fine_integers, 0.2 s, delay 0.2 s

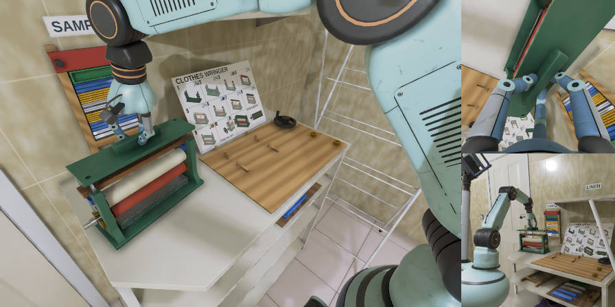R 566 228 237, 18 3 -98, 97 16 18, 24, tips 0 -10 147, 18 18 151, -18 18 151. Base. Camera 102 371 524, 57 -56 -60, -68 -73 3
56592,22763,23697,19467,23056,2123,2413,0,-964,14704,1757,1837,15076,-1759,1795,15087,0,0,0

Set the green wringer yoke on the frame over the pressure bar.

56472,22678,22932,19444,23050,2179,901,0,1437,13187,1205,358,14695,-1157,263,14640,-1,-9,0
